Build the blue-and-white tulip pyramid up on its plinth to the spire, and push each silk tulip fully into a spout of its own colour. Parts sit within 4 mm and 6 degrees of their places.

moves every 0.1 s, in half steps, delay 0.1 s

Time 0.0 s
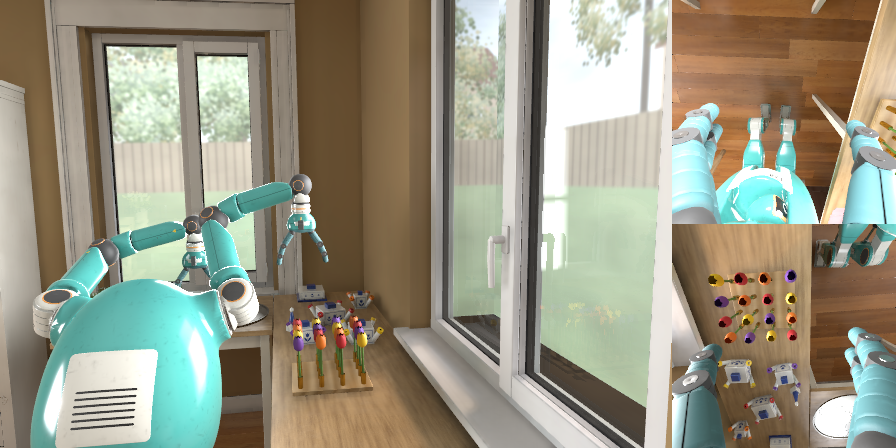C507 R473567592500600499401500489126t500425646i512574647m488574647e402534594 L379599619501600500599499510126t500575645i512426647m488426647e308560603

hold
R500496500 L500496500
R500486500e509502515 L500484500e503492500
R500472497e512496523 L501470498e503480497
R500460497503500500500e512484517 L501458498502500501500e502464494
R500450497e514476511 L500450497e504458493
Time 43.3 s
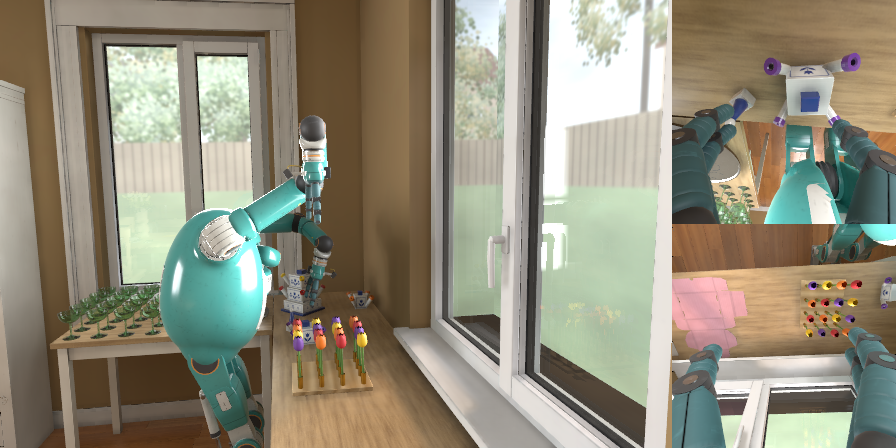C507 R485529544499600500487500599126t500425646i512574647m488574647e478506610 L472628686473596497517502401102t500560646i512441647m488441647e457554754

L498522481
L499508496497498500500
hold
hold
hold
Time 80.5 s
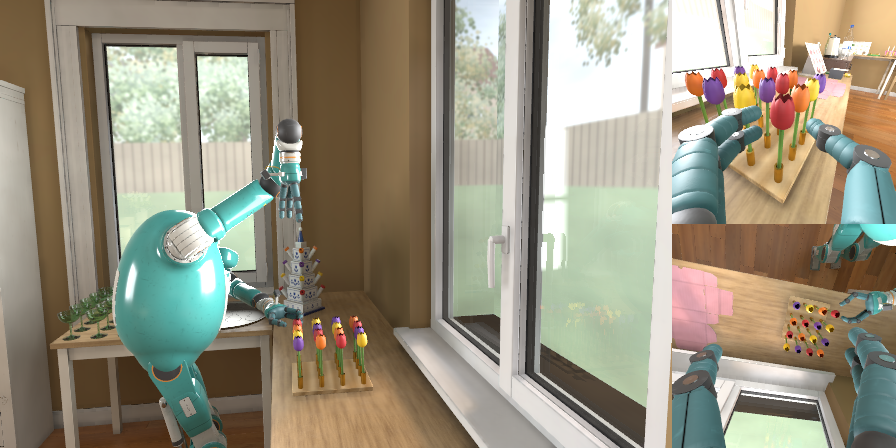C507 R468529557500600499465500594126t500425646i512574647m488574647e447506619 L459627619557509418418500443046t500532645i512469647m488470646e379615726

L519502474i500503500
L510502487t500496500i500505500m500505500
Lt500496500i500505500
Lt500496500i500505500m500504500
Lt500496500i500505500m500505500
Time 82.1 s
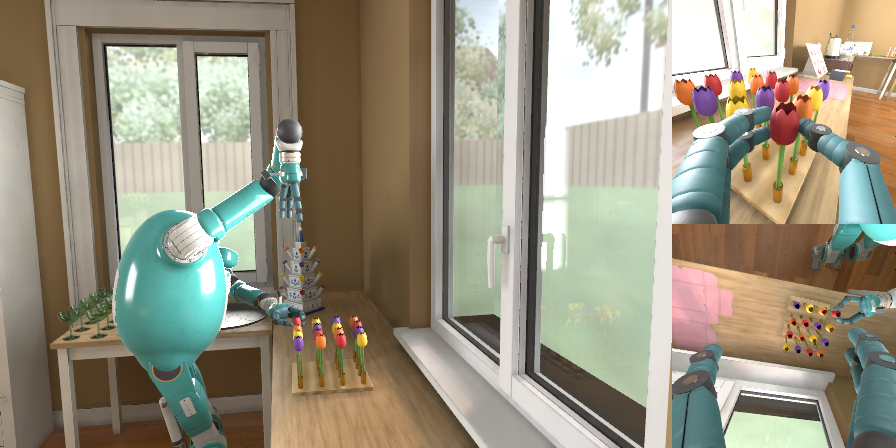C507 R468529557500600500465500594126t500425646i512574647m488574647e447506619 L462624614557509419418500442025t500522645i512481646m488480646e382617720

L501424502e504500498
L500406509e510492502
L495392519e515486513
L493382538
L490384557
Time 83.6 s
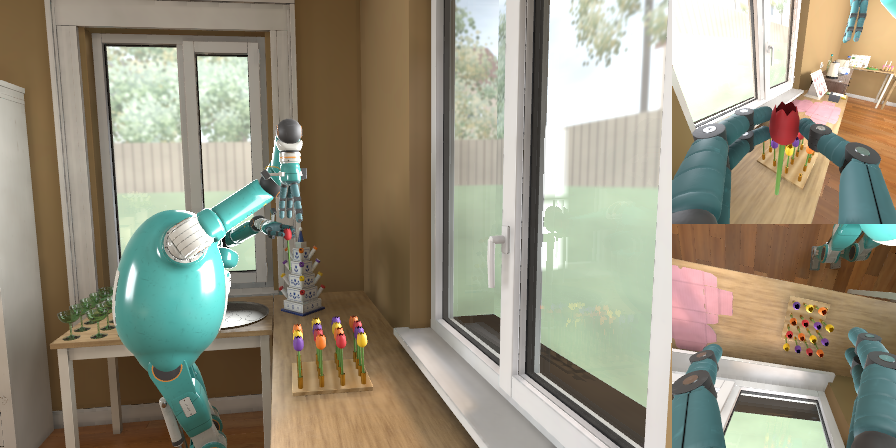C507 R468529557500600500465500594126t500425646i512574647m488574647e447506619 L451554673560510421421498439025t500522645i512481646m488480646e365574764

L475468627497482512500
L475474627497480512500
L477480630497480512500
L477484632495478513500
L478490634495476513500
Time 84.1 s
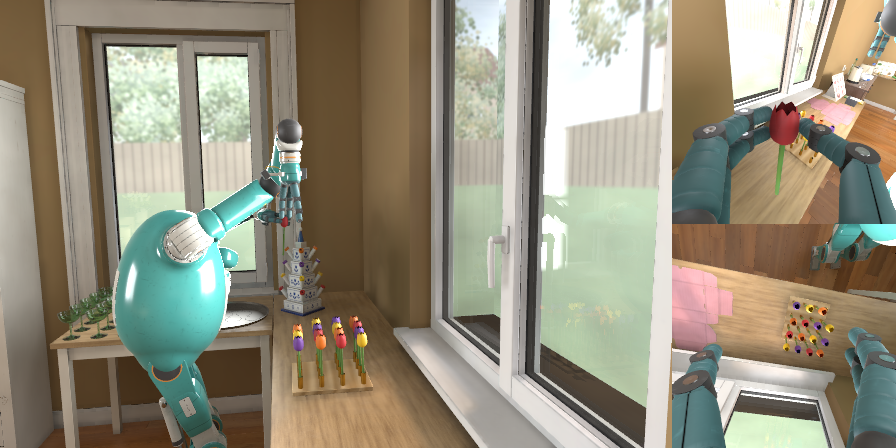C507 R468529557500600500465500594126t500425646i512574647m488574647e447506619 L445546708572516432433489426025t500522645i512481646m488480646e340568767

L478494634493474514500
L481500635494472516500
L481506635494472516500
L481510635493470514500
L483516634492468512500e469488494
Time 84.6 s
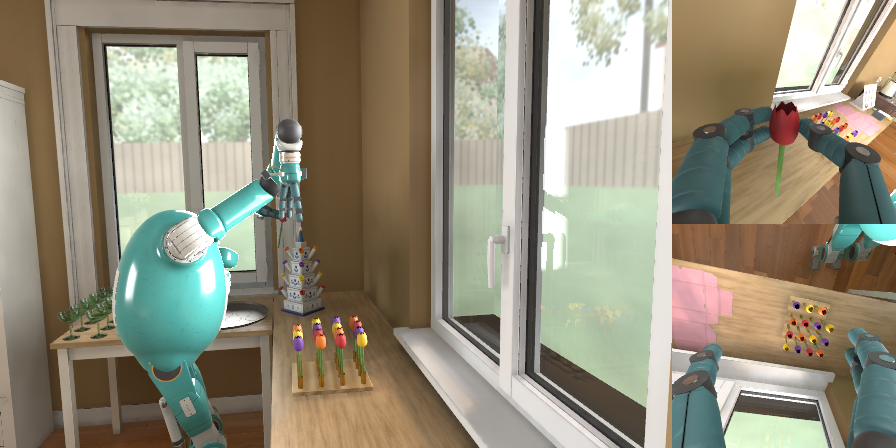C507 R468529557500600500465500594126t500425646i512574647m488574647e447506619 L439545745584523451455478413025t500522645i512481646m488480646e326566765

L484520634490466513500
L486522631490466513500
L487526630491466510500
L491534629491464510500
L494540625491462508500
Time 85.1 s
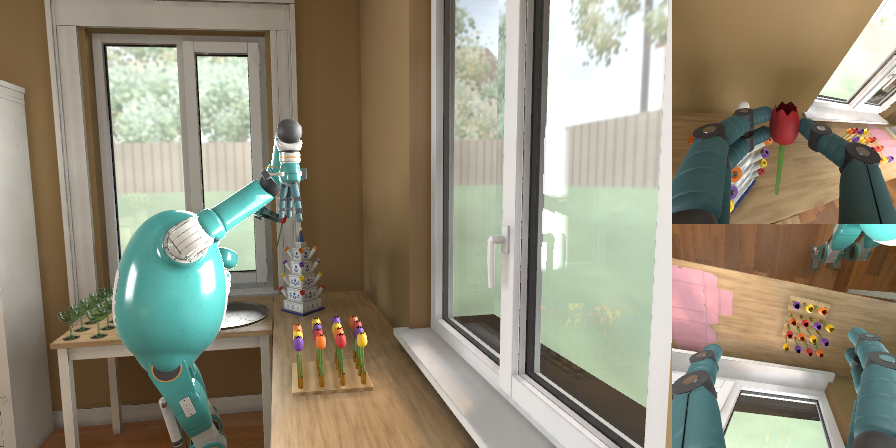C507 R468529557500600500465500594126t500425646i512574647m488574647e447506619 L435551781593529476486467407025t500522645i512481646m488480646e321564764

L498544623490462507500
L503552621490462507500
L508560617490460507500
L513570610491458504500
L521578602490458502500
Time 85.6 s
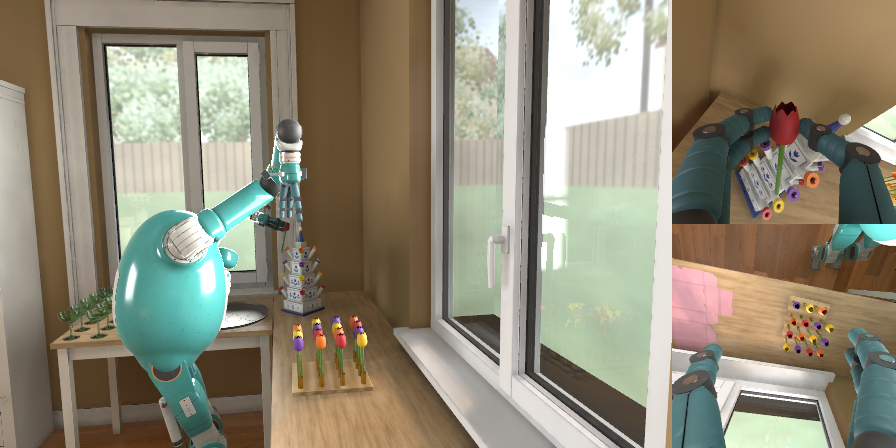C507 R468529557500600500465500594126t500425646i512574647m488574647e447506619 L436565816594534507522458412025t500522645i512481646m488480646e324562765

L531590591491460500500
L542598575491460500500
L551600552493466499500
L557594530495472498500
L551576511496480500500
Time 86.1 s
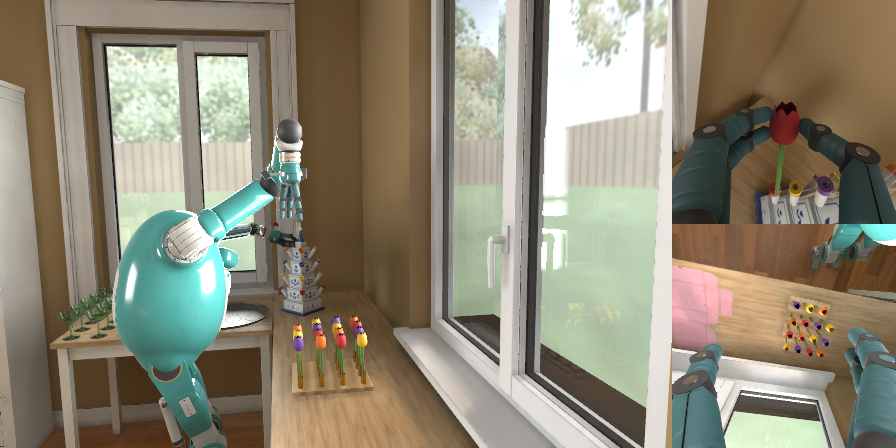C507 R468529557500600499465500594126t500425646i512574647m488574647e447506619 L445590837587536535549452428025t500522645i512481646m488480646e337569767

L538552501497488499500
L521526497499494498500
L507510497
hold
hold
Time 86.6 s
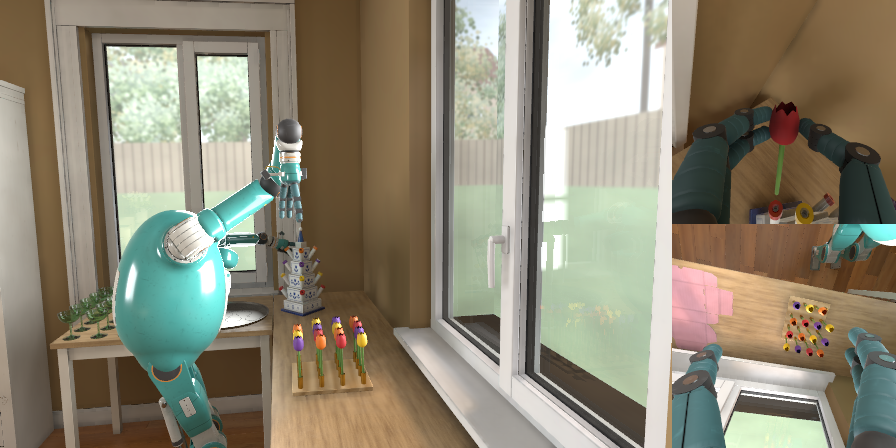C507 R468529557500600499465500594126t500425646i512574647m488574647e447506619 L452600837584535542554450433025t500522645i512481646m488480646e345573766

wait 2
L498514495496500502500
L494526487494500501500
L495530485494500501500
L498526486496502500500
L501522487
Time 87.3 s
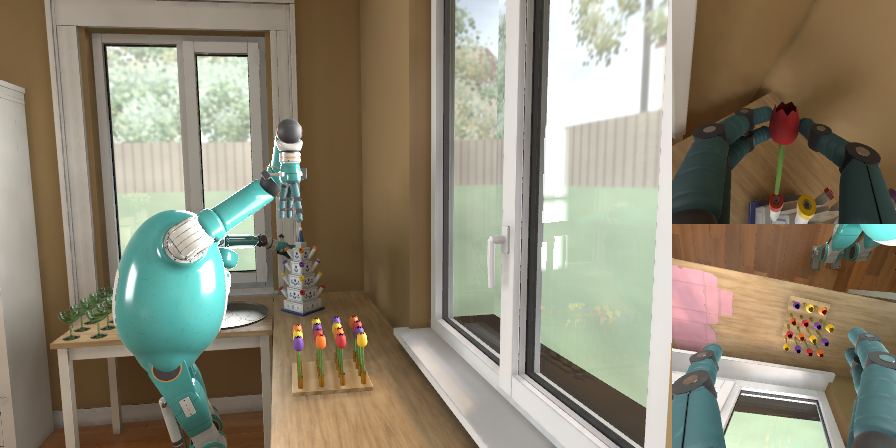C507 R468529557500600499465500594126t500425646i512574647m488574647e447506619 L451604835584537540555448434025t500522645i512481646m488480646e344574766

L501520487498500501500
L501520487
L500524485
L502532479
L503538477
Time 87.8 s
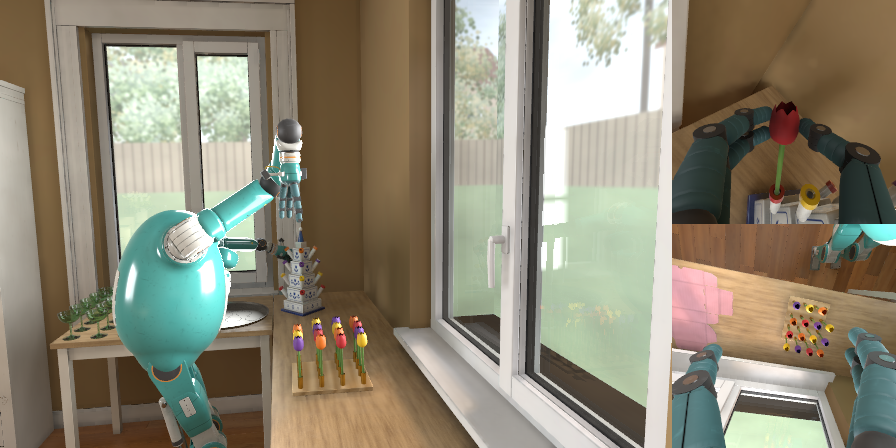C507 R468529557500600500465500594126t500425646i512574647m488574647e447506619 L451609832584538540554447435025t500522645i512481646m488480646e343575765

L502538475
L503536477
L500526485
hold
hold
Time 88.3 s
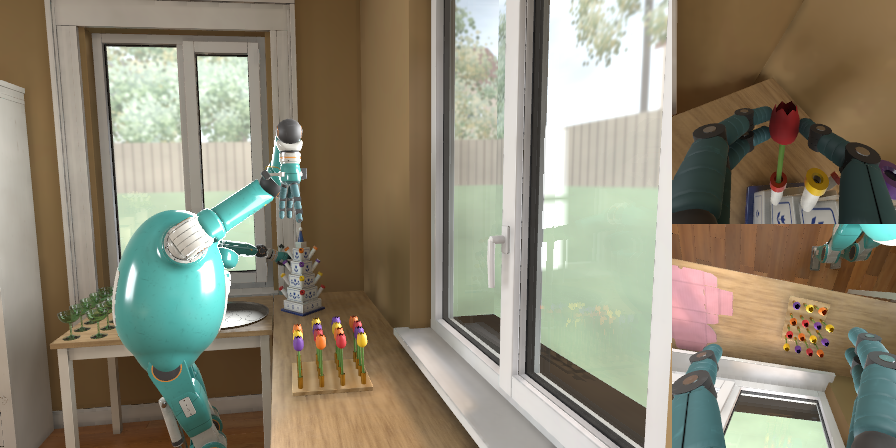C507 R468529557500600499465500594126t500425646i512574647m488574647e447506619 L452616827584538539554447435025t500522645i512481646m488480646e342577765

L501506497
hold
L500508496
Lt500488497i500509497m500508498
Lt500496499i500503499m500503499
L501506497501500502500t500501500i500499500m500499500
Lt500502500i500498500m500498500
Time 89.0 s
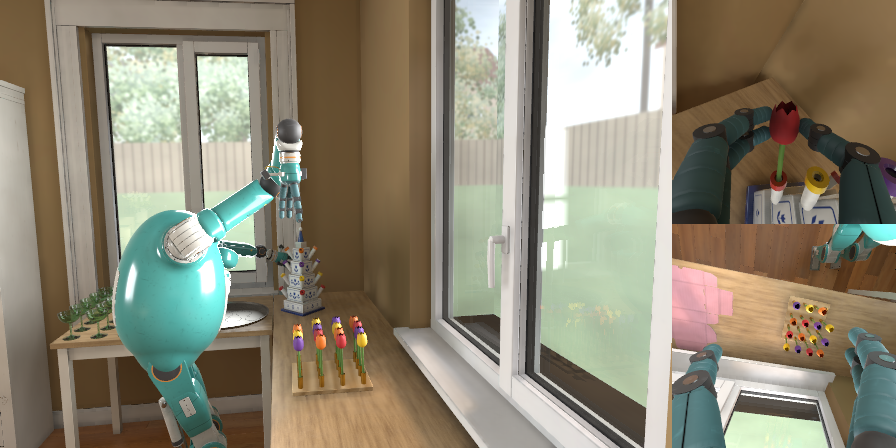C507 R468529557500600500465500594126t500425646i512574647m488574647e447506619 L452616827584537539554447435026t500523645i512481647m488480646e341577765

L499502498t500503500i500497500m500497500
L490494498t500504500i500496500m500496500
L477482497t500509500i500490500m500492500
L461472491498500501500t500506500
L452460484495500504500i500494500m500494500
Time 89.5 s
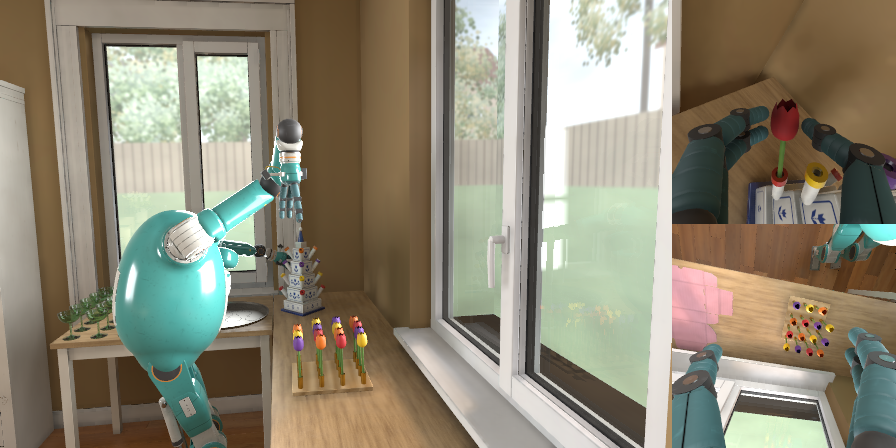C507 R468529557500600500465500594126t500425646i512574647m488574647e447506619 L449615826584538539555448435036t500528645i512475647m488475646e339575765

L446436467485504515500
L447416449476508526500
L459404431470508531500
L472404416467508534500
L483406407466510537500
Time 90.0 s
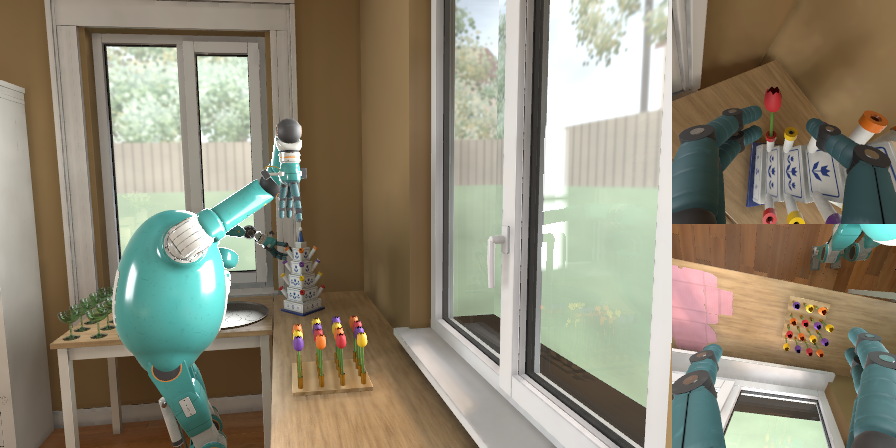C507 R468529557500600500465500594126t500425646i512574647m488574647e447506619 L436597815577557529561447441046t500532645i512469647m488469646e325549766

L490412402468510536500
L494424411471506533500e515474500
L496436421475504528500
L499444424477506528500
L502450420477506528500
